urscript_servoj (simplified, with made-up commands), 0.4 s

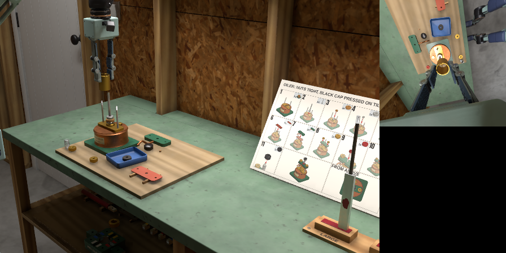R joints 25 40 54 91 -34 67 -54, 543 101 272, -2 1 -100, -100 0 2, 37. Torso joints 428. Base. Camera -305 -1131 650, 66 66 -36, 70 -71 0
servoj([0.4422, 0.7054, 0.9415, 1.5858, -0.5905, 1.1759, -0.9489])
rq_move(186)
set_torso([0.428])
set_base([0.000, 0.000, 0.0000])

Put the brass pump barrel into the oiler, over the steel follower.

servoj([0.4205, 0.7264, 0.9273, 1.5447, -0.6029, 1.1835, -0.9539])
rq_move(252)
